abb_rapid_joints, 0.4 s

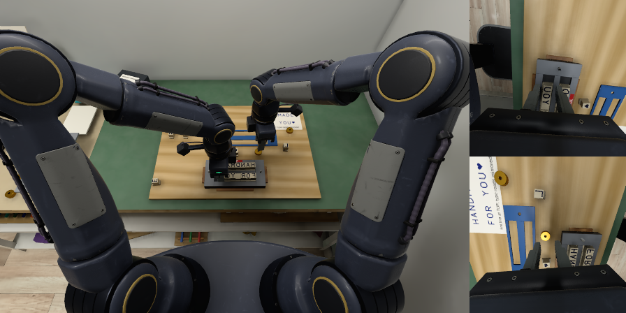R joints -16 41 3 96 -27 53 -61, 474 -80 899, 0 0 -100, -99 -13 0, 27. L joints -13 38 20 114 -41 49 -25, 373 42 885, 0 0 -100, 100 4 0, 30. Torso joints 497. Base. Head 0 58. Camera 42 0 1497, 54 0 -84, 0 -100 0
T_ROB_R: MoveAbsJ [-16.4,40.8,3.3,95.8,-26.7,53.3,-60.7], vmax, fine, tool0;
T_ROB_R: g_MoveTo 26.9;
T_ROB_L: MoveAbsJ [-12.9,37.7,20.1,114.2,-41.2,48.7,-25.0], vmax, fine, tool0;
T_ROB_L: g_MoveTo 29.8;
Set_torso [497.0];
Set_base [0.0,0.0,0.0];
Set_head [0.0,57.5];

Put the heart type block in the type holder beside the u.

T_ROB_R: MoveAbsJ [-18.9,43.3,3.5,94.3,-26.6,53.3,-58.1], vmax, fine, tool0;
T_ROB_L: MoveAbsJ [-7.9,29.4,14.1,119.5,-37.3,45.8,-6.7], vmax, fine, tool0;
T_ROB_L: g_MoveTo 34.4;
